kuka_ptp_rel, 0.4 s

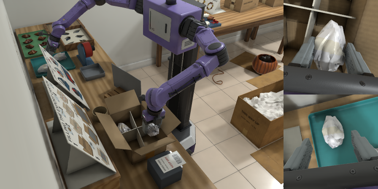R joints 107 48 34 62 105 34 10, 679 -503 117, 52 -10 -85, -20 -98 -1, 80. L joints 107 64 52 79 87 82 -116, 528 441 118, -2 -14 -99, -99 16 0, 61. Torso joints 794. Base. Camera 1086 1106 1013, -47 -62 -62, -80 60 0

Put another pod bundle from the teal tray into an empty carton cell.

R: PTP_REL {A1 -0.47, A2 -0.17, A3 0.25, A4 -0.39, A5 0.14, A6 -0.06, A7 -0.10}
L: PTP_REL {A1 -0.13, A2 -0.18, A3 0.03, A4 -0.23, A5 0.12, A6 -0.01, A7 -0.07}
L: GRIP(58.0)
